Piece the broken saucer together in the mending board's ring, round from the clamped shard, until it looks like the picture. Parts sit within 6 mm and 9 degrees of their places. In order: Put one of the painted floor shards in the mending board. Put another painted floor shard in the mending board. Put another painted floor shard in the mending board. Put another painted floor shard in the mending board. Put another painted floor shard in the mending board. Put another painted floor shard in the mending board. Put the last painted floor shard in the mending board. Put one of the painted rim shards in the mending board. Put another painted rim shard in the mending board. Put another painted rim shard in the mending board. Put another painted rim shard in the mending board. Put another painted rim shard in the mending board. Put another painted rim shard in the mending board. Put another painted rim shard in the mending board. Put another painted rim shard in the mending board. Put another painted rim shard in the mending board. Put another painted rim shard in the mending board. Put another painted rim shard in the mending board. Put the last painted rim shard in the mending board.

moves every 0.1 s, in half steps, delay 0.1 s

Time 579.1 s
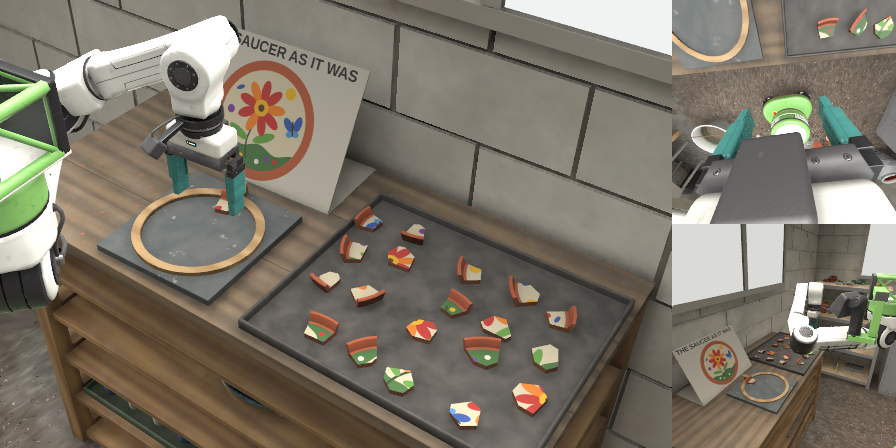C539 R450707515500600500587500451094e383685546

hold
B501498501
B505494502
B511489504
B516483506
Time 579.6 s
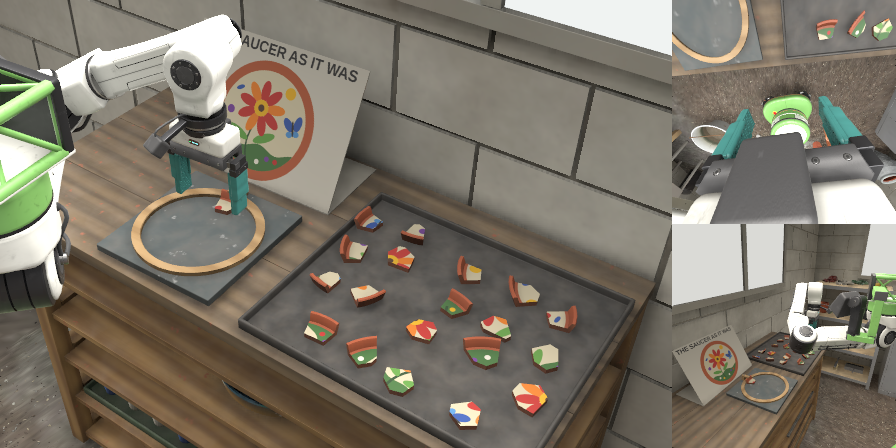C539 R452707516500600500587500451094e384685546

B520477507
B524472509
B528468511
B532465512
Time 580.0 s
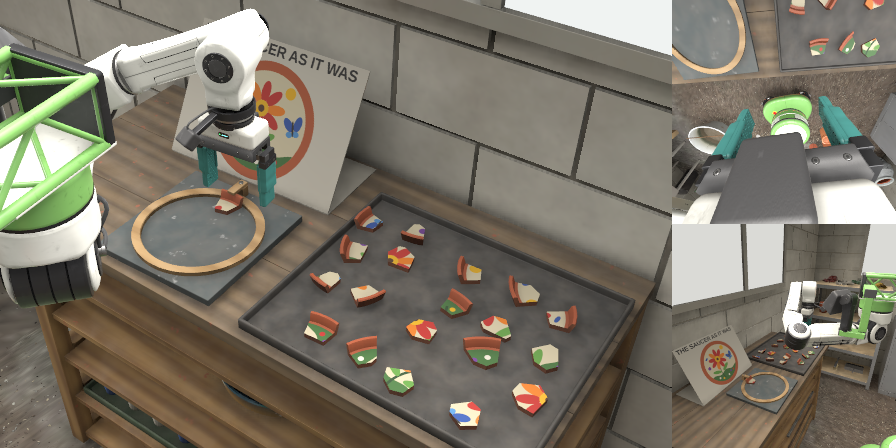C539 R461707521500600500588500453094e393685549

B535462513
B537459514
B538458515
B538458515
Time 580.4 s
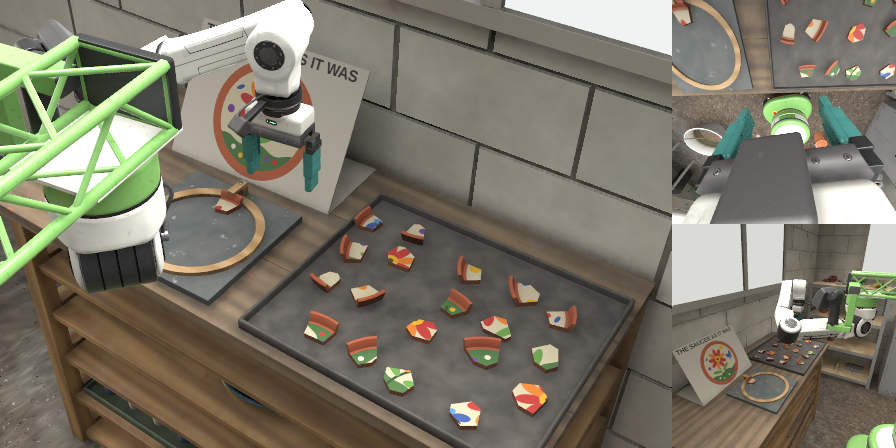C539 R480707532500600500590500457094e408685556

B538458514
B537459514
B535461514
B532464512
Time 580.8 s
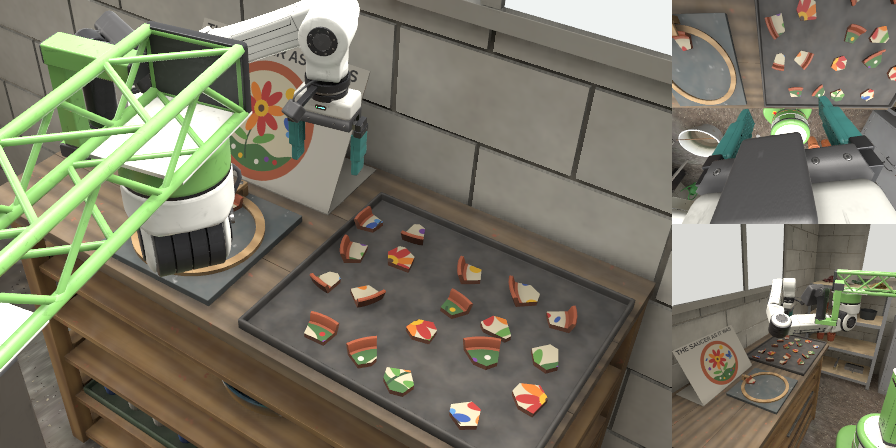C539 R497707543500600500592500461094e425685564

B529467511
B526471510
B521476508
B516482506
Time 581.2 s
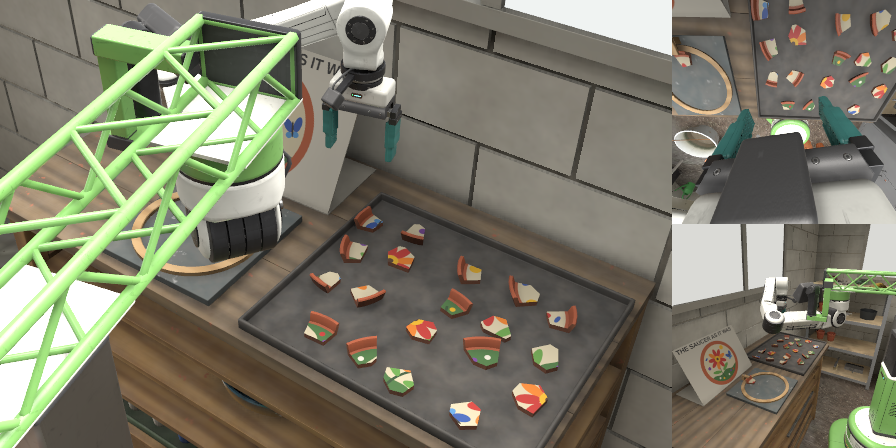C539 R510707551500600500593500464094e437685570

B511488504
B506493502
hold
hold
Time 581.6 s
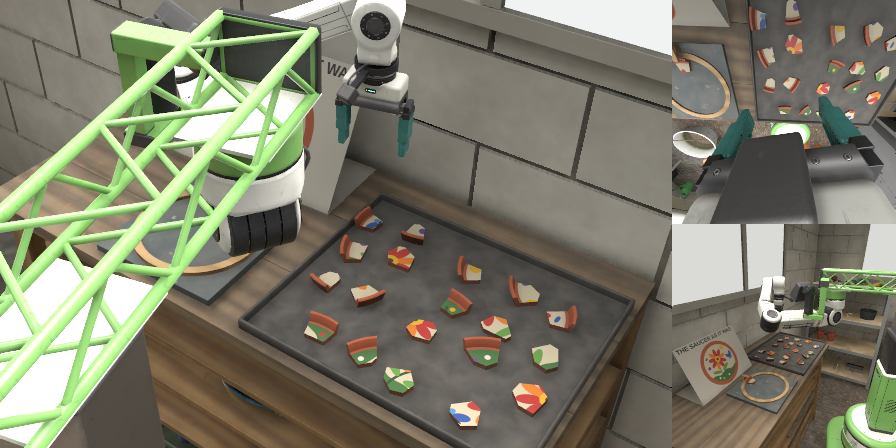C539 R514707554500600500594500465094e443685573

hold
hold
hold
Re498498500
Re498494500
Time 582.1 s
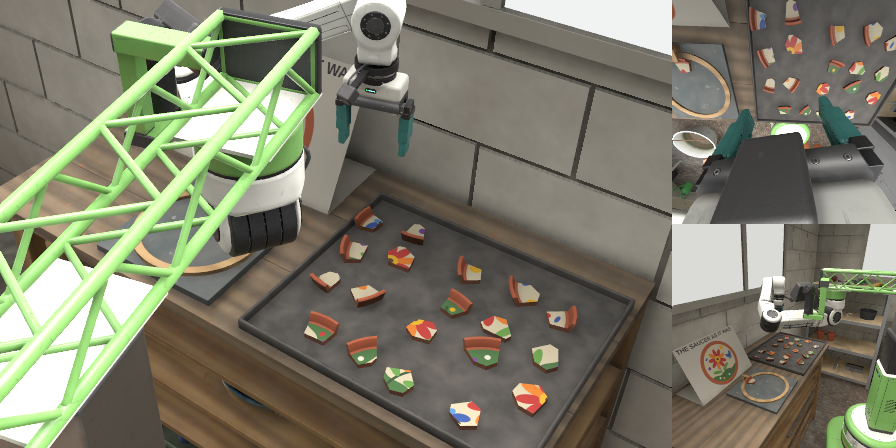C539 R514707554500600500594500465094e443685573

Re498494498
R500502500
Re494492497
Re494488497
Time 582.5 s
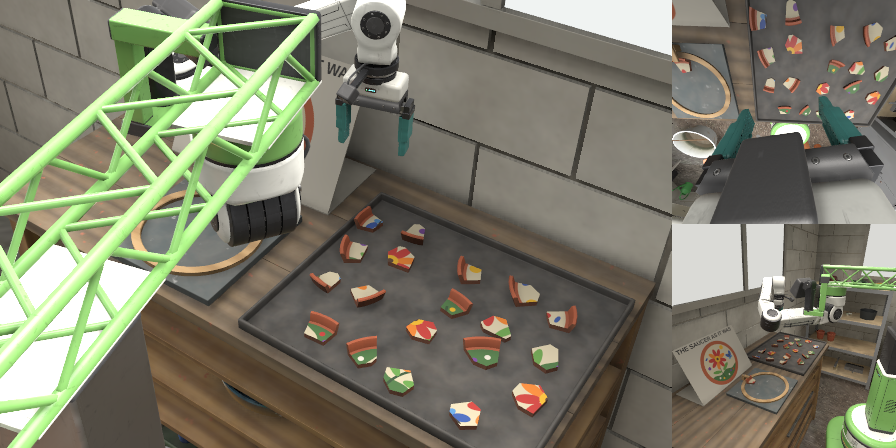C539 R514707554500600500594500465094e442684573

R500498498e495488497
Re493490495
Re491486495
Re493488495
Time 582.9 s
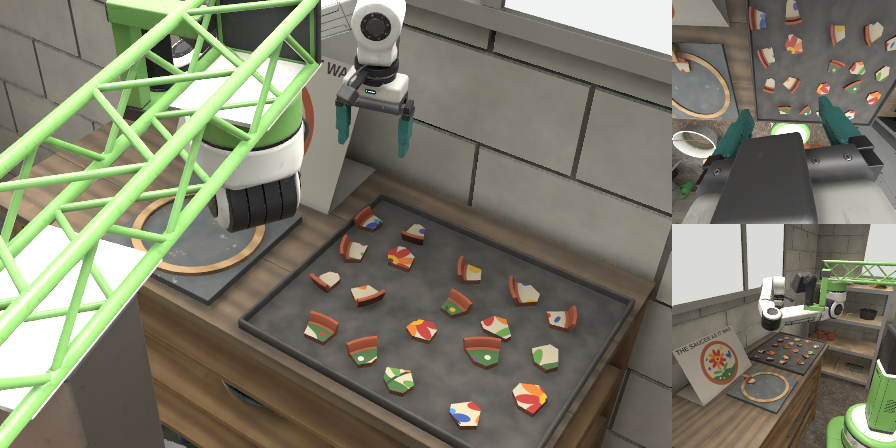C539 R514707554500600500594500465094e441682572

Re495490495
Re495488495
Re495490495
Re495490495
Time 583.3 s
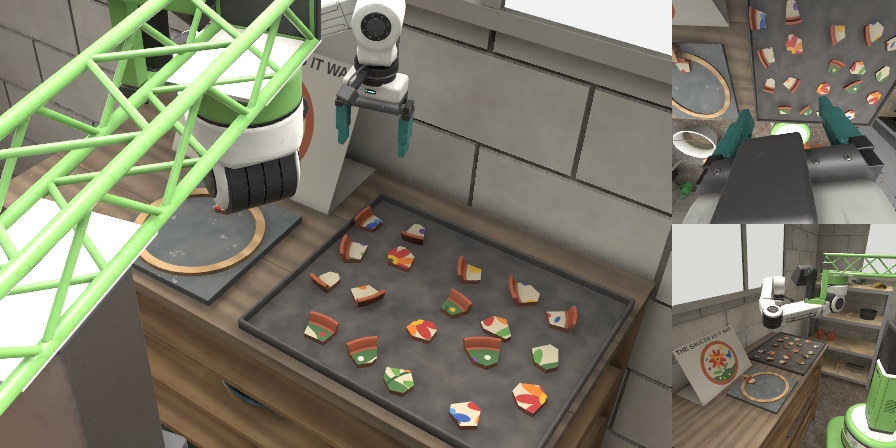C539 R514707554500600500594500465094e439679571

Re495490493
Re493486491
Re493482491
Re493484491
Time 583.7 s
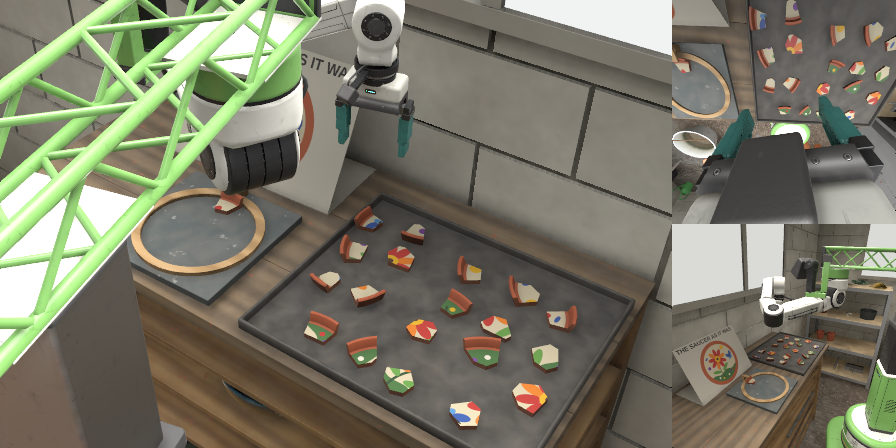C539 R514707554500600500594500465094e438677569

R500498500e493484491
Re493486491
Re495488493
R500498500e497490494
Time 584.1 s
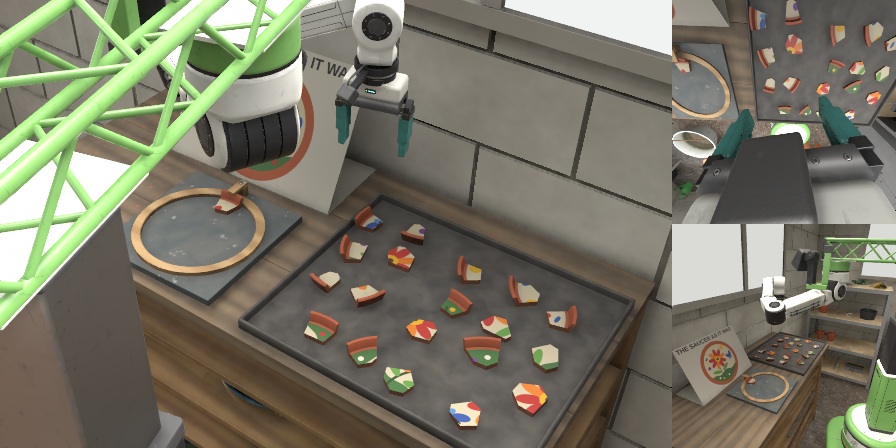C539 R514707554500600500594500465094e436673567

Re497492496
hold
hold
hold
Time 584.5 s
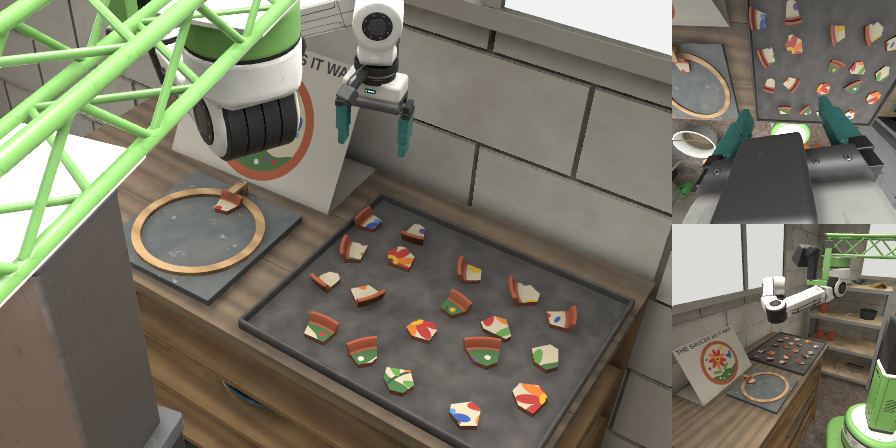C539 R514707554500600500594500465094e436672567

hold
hold
R505502493500498500469e502492502
R512506484e509484507
R530520466500494500500e529464520
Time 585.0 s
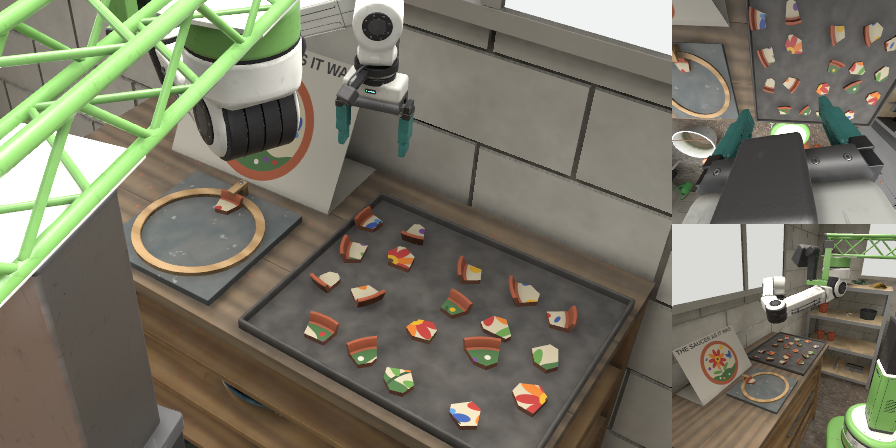C539 R514708554500600500594500466094e436671567

R549536445500488500500e553448533
R563546429500484500500e582464535
R570552420500484500500e604512524
R575556415500484498500e616546510
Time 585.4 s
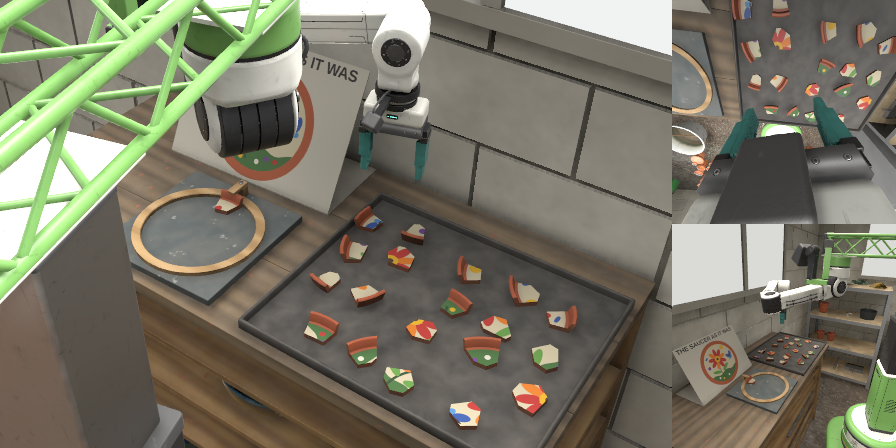C539 R524715543499600500596501473076e448663573

R575558413500482498500e619556498
R573562413500482498500e617556488
R573562415500482500500e618558476
R575564415500482500500e612558466
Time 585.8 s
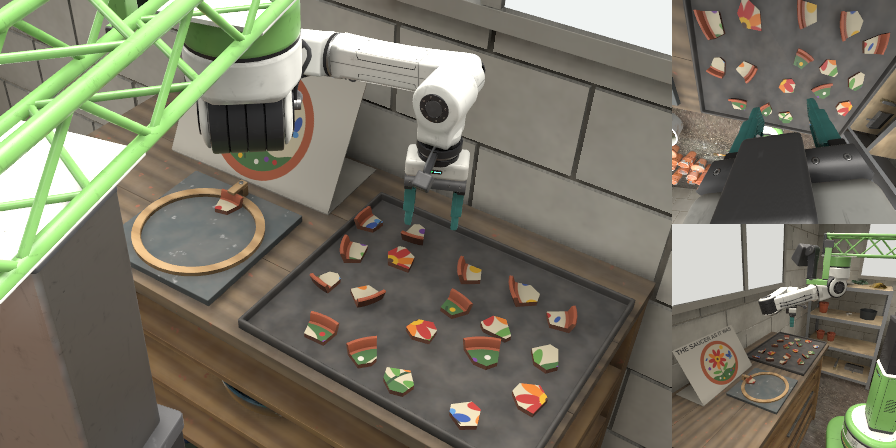C539 R540728524500600501599500486063e473674573

R575566413500482498500e605556457
R575568413500484498500e598556450
R575568415500484498500e593554441
R575570415500482498500e588552433
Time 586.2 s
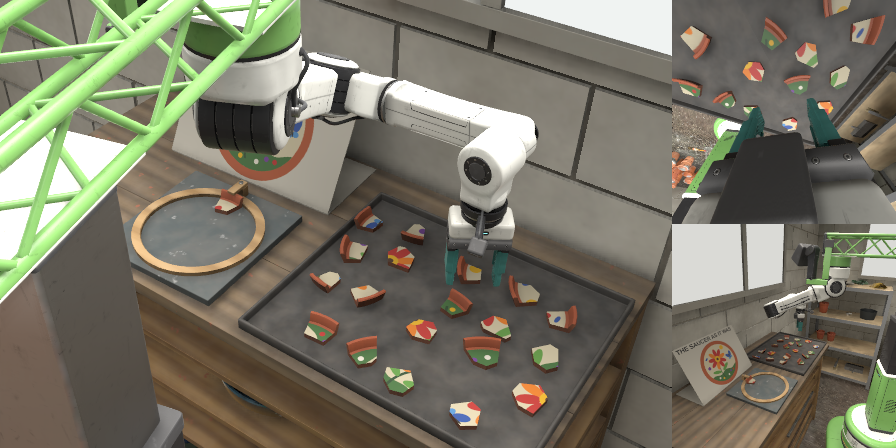C539 R556742506499600500600501499063e497686564

R573572417500482498500e581548428
R570570422500484498500e566550424
R563566431500486498500e552548424
R543564450500490498500e532538441
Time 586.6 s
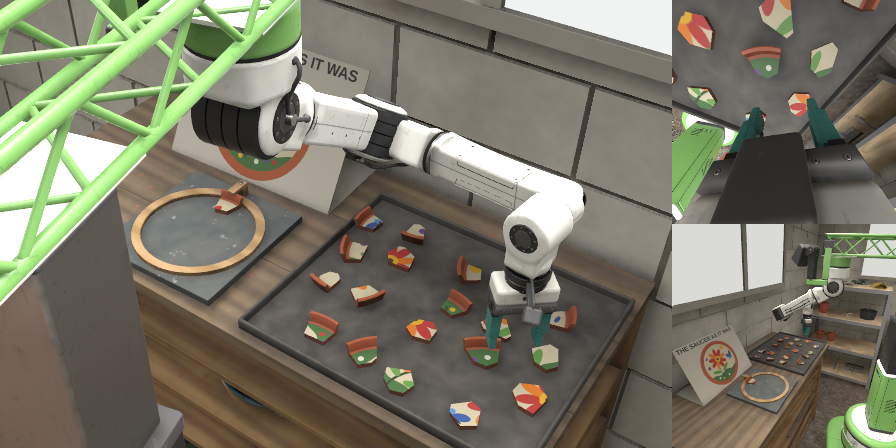C539 R572758488500600501599500512063e515697548

R526560472500494498500e515526462
R513542490
R506524497
R500510500
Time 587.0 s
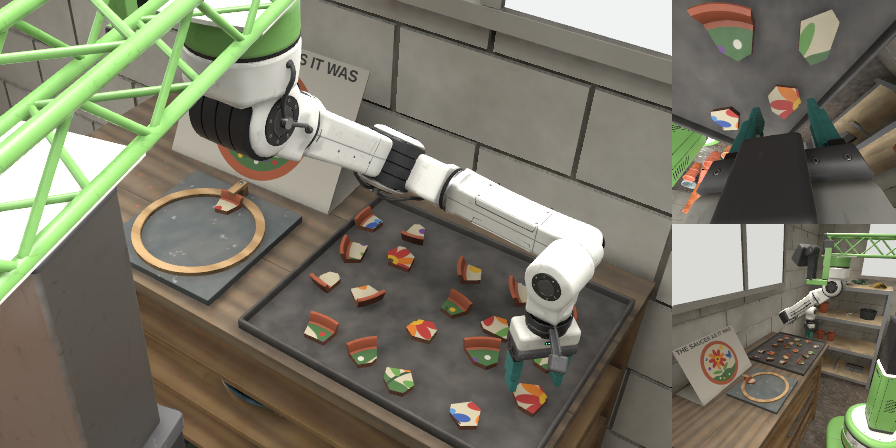C539 R578770480500600501598500517063e520703538

hold
hold
hold
hold
hold
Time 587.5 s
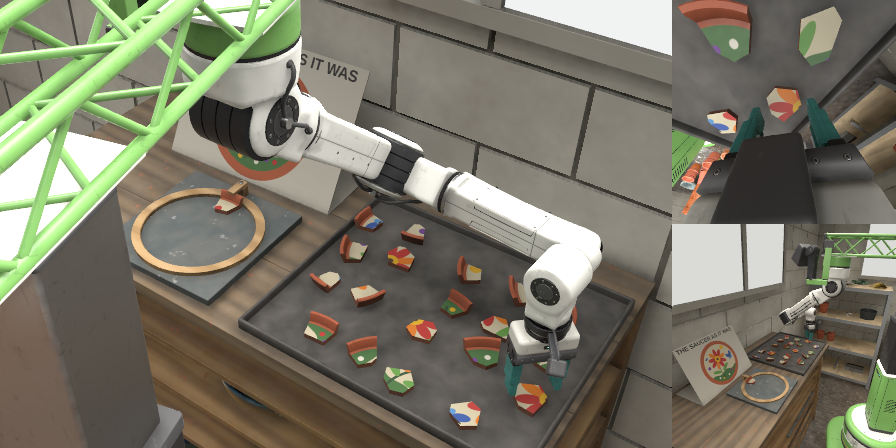C539 R578772480500600500599500517063e519704538

R502498502
hold
hold
hold
R498510498
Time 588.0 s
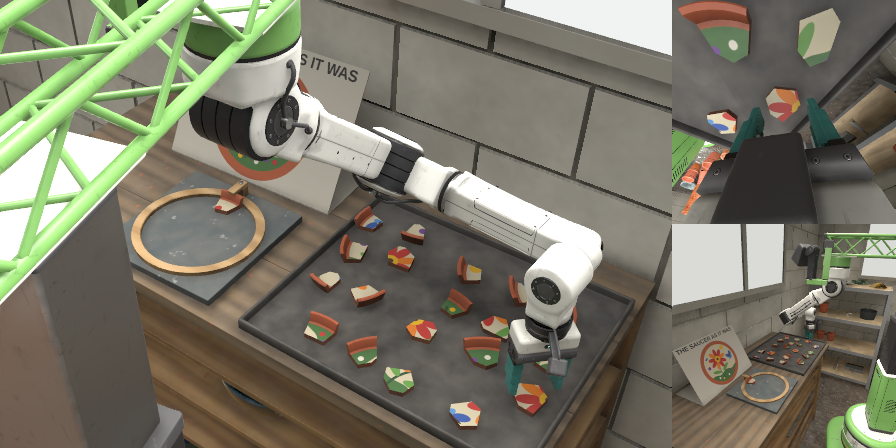C539 R578772480500600500599500517063e519704538

R498520498
R498524498
R500522498
R500518498498500500500
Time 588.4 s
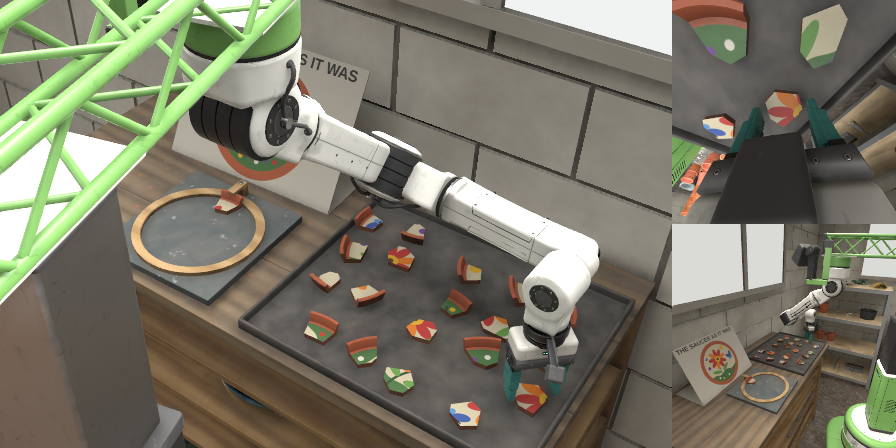C539 R578776480500600501598500517063e519705537

R500514500
R500512502
R500508500
R500504498
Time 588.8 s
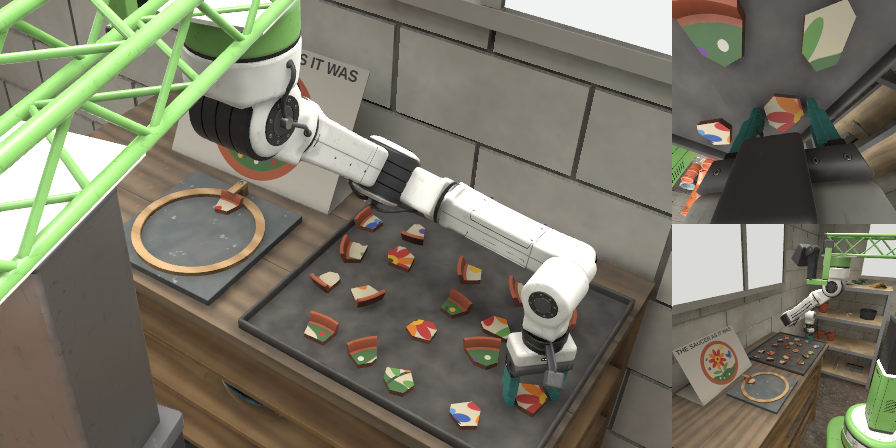C539 R578779480500600500598500517063e518707536

hold
hold
R500500500500500500460
R500500500500500500460
R500498500500500500460
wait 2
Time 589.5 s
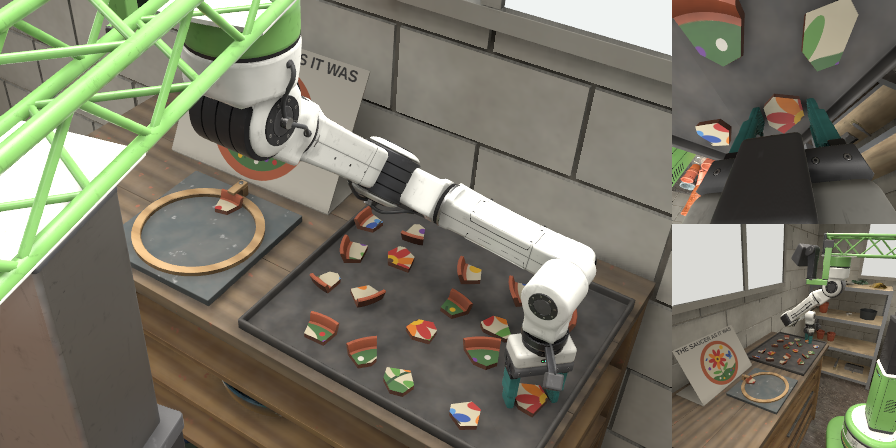C539 R578779480500600500599500517063e518707536

R500500500500500500460
R500500500500500500490
R500500500500500500490
R500500500500500500490
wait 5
Re486520488
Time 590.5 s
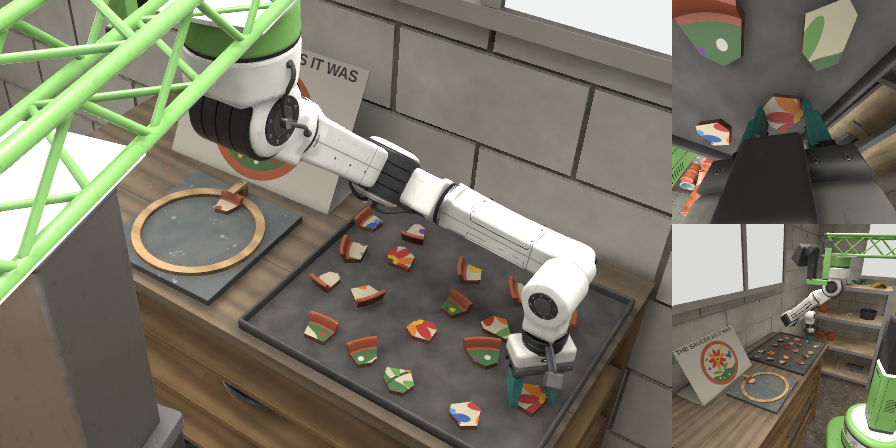C539 R578779480500600500599500517050e518707536

Re475536477
Re472540472
Re474538469
R500494500e481526478
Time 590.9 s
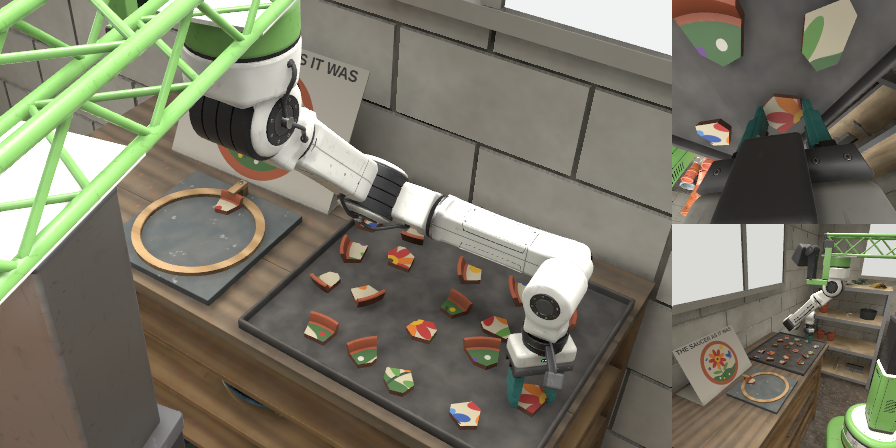C539 R578779480500600500599500517050e514713532

R498486500
R498464502
R495442505502504500500
R479434521500514500500
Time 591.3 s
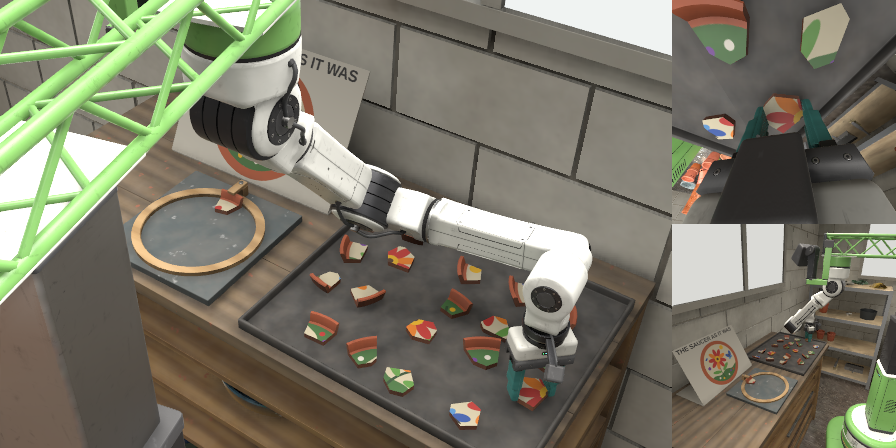C539 R578774480500600500599500517050e511716530

R458440544500528502500e471476554
R436458565500540502500e447472570
R420476582500550502500e422470579
R409488589500558502500e404464582
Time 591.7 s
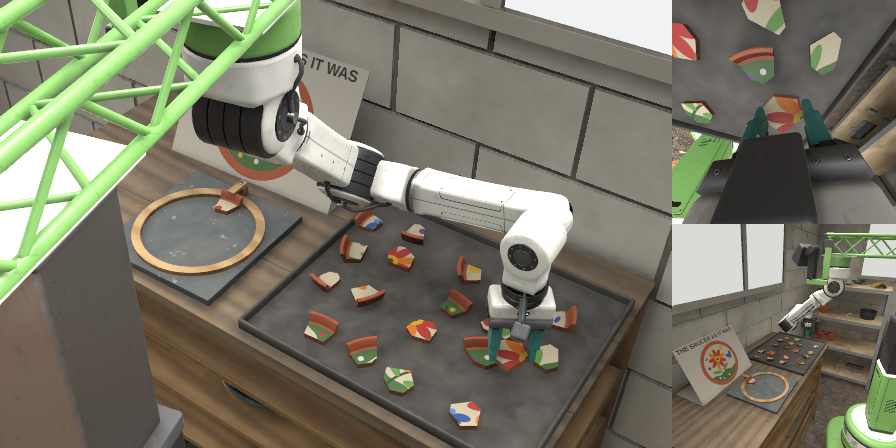C539 R568763491501600500600499494050e505711541

R405492590500560502500e398454579
R405494588500560502500e395444573
R403494586498560502500e392434565
R401496586498560502500e384438550
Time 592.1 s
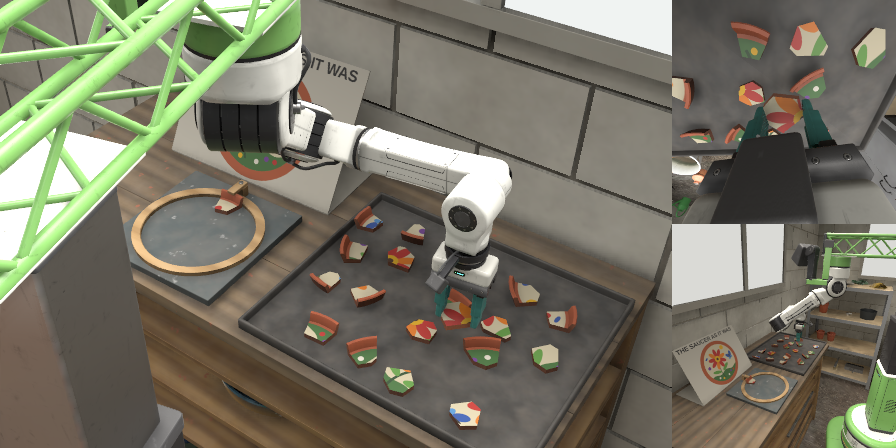C539 R548761510501600500587500451050e483702557

R401496584500558502500
R400496582500558502500
R400496580500560502500
R398498579500560500500
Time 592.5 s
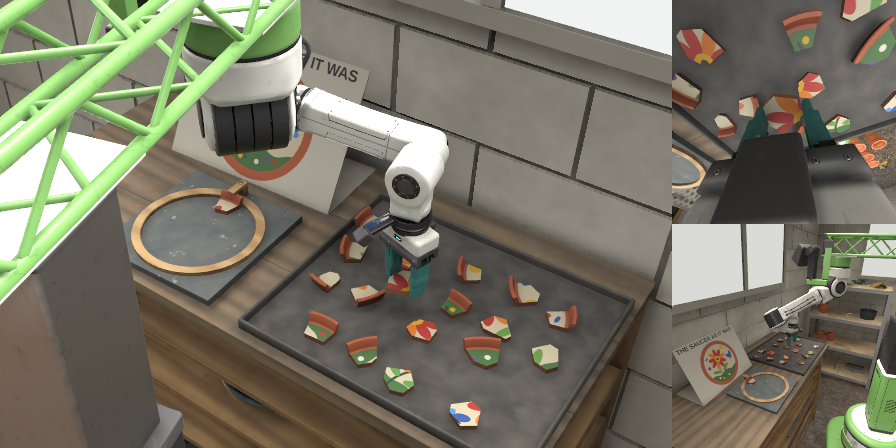C539 R526760528500600500558500419050e458687567

R398498579500558500500e396404504
R398498577498558500500e407400497
R397500575500560502500e418406489
R397502573500560500500e409438466
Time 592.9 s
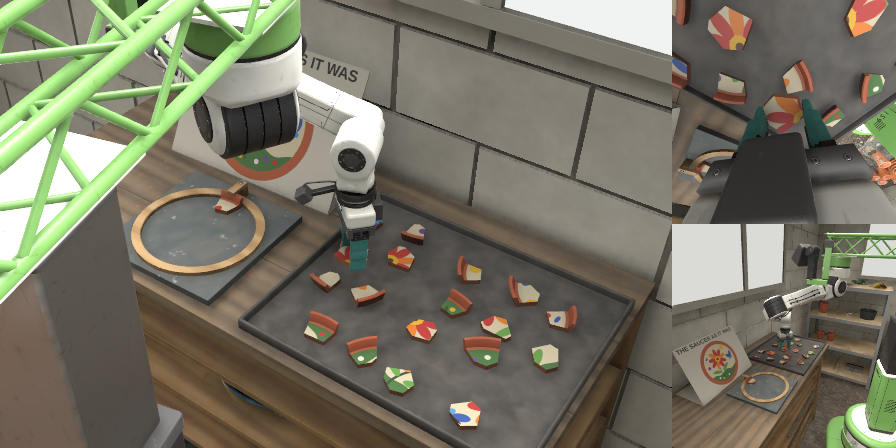C539 R504760545500600500518500402050e436667568

R395502573500558500500e389476439
R392502569500558500500e386506419
R392504567500560500500e395520410
R392506567500560500500e414516415
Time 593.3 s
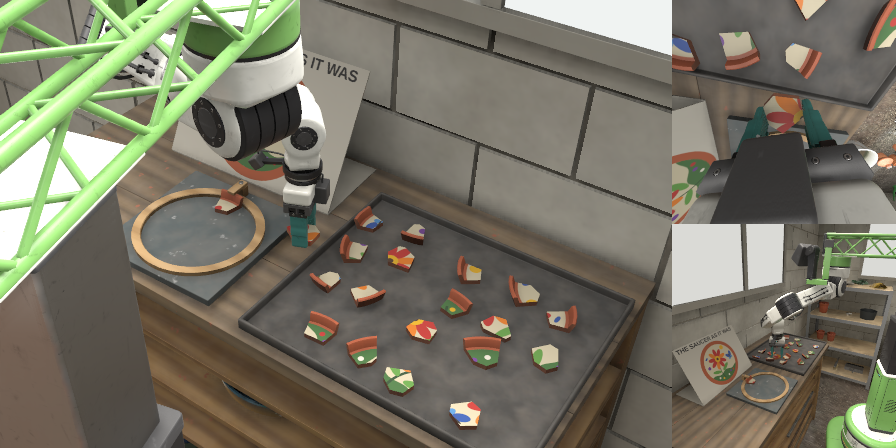C539 R481761561500600500474500403050e413659556

R390506566500560500500e433506426
R390506566502560500500e446506433
R390506564502560500500e460504445
R397510557502556502500e473494463
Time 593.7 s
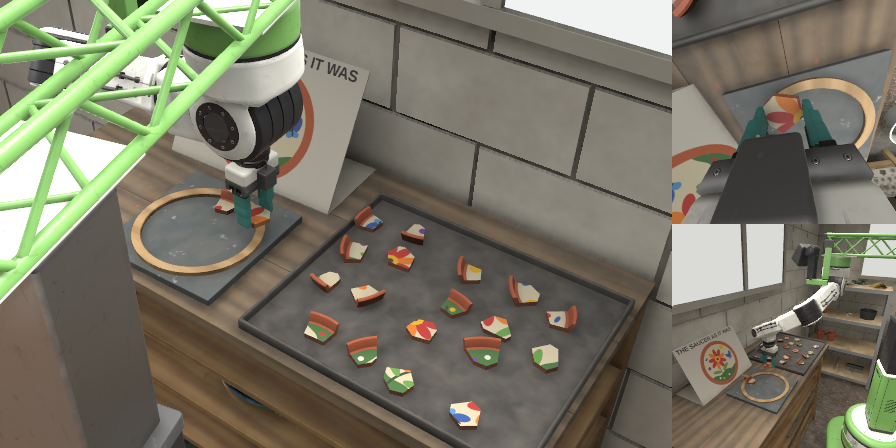C539 R458762575500600500435500424050e398662539

R410514549502550502500e485492480
R434524535500536500500e495504491
R462536519500520500500
R485538506
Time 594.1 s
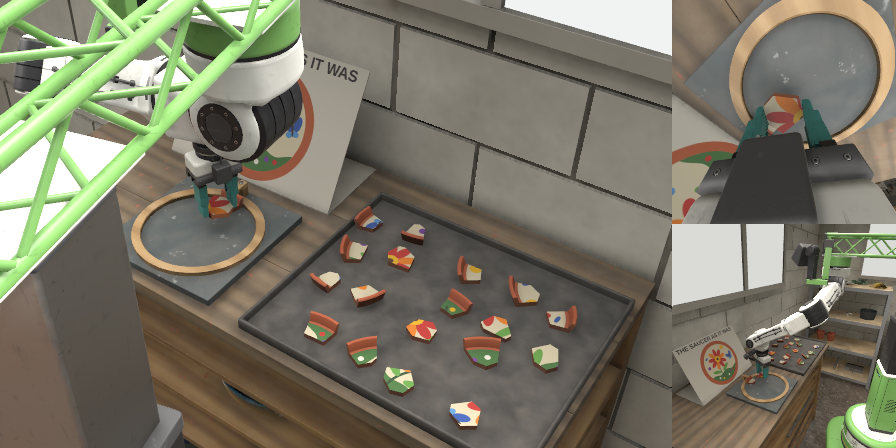C539 R441766584500600500415500447050e394661534

R496528503
R500514500500502500500
hold
hold
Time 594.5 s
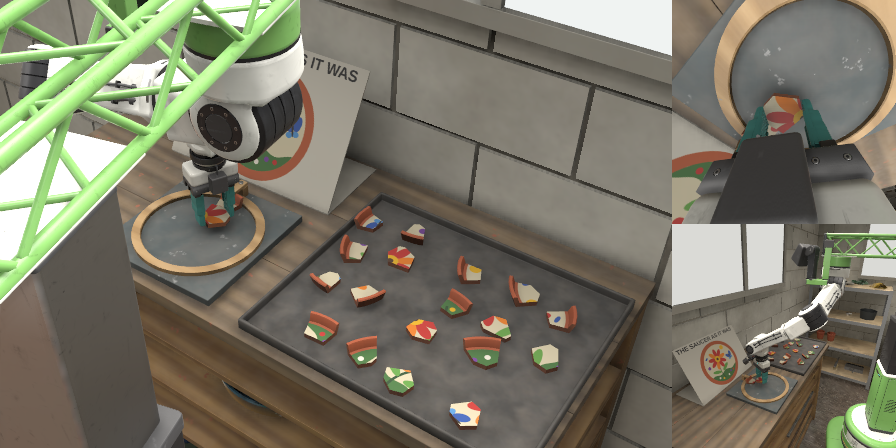C539 R439772585500600500414500450050e395666534

hold
R500500500
hold
R502504502
R504508501500502500500
R506510503
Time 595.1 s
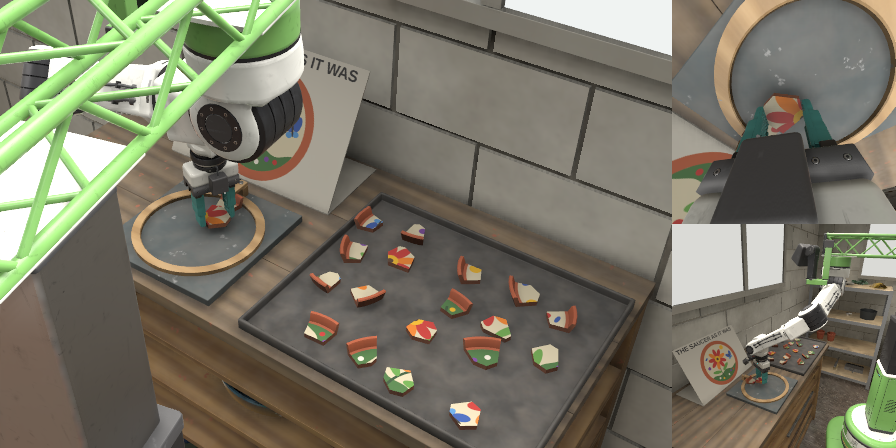C539 R440773585500600500414500450050e395666534

R505508503500502500500
R503508504
R503510504
R503510504
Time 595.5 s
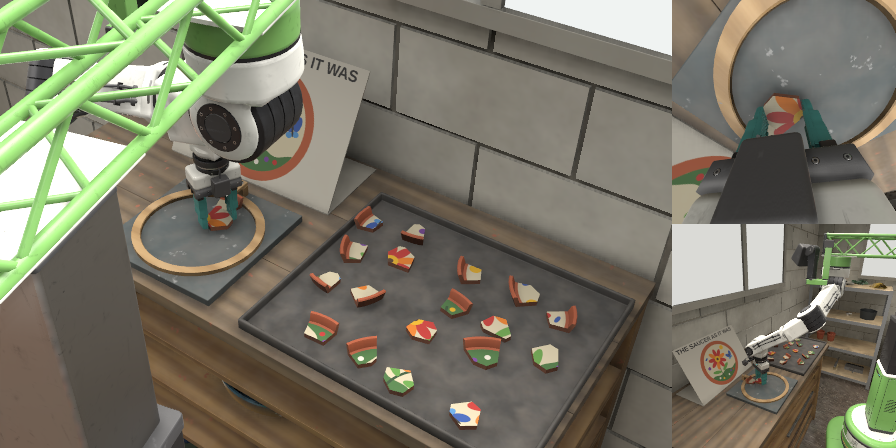C539 R441775586500600500413500451050e396668535

R503508504
R500504502
hold
hold
R500500500500500500500
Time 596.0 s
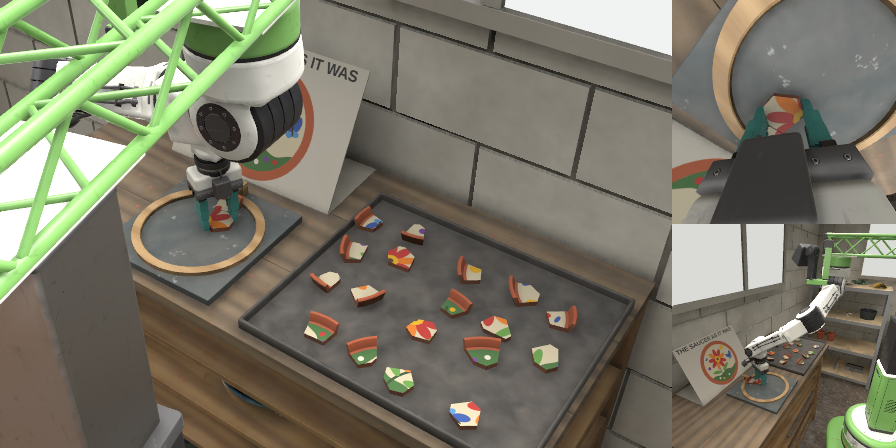C539 R441776586500600499413500451050e397669536

hold
hold
hold
R500500500500500500510
R500500500500500500506
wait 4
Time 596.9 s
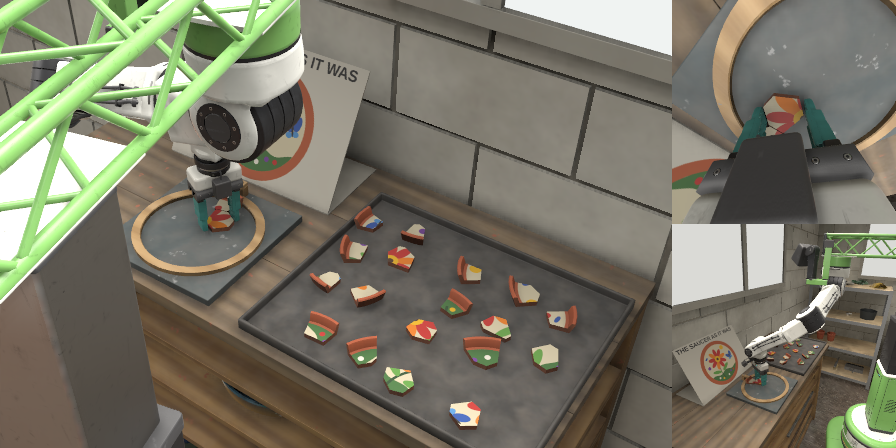C539 R441776586500600499413500451056e397669536

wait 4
R500498498502500502500
hold
hold
hold
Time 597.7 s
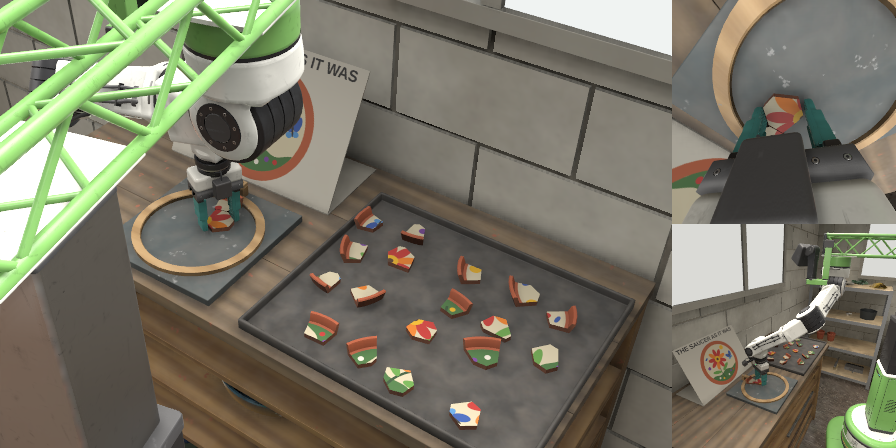C539 R441776586500600500413500451056e397669536

R500494500
R500484500500500500506
R508460499
R520440495500504500500
R547440489500508500500
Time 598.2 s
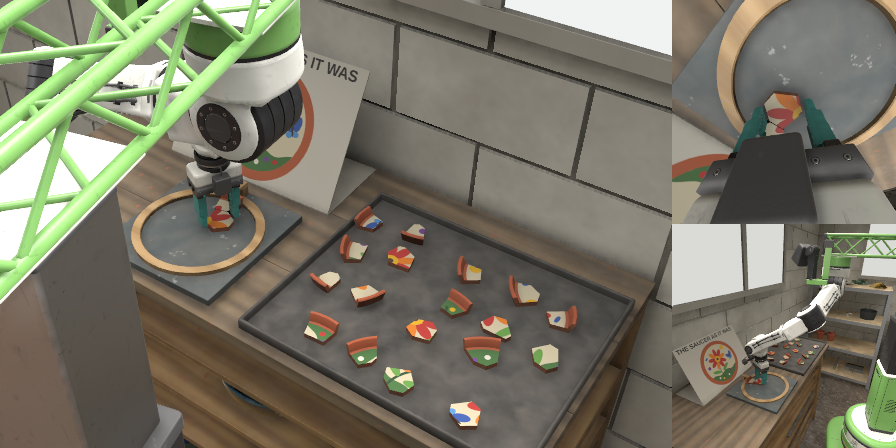C539 R442772586500600500413500451059e396666535

R576456481500512500500e511486521
R600474476500518500500e524514529
R613488470500520500500
R619494471500522500500
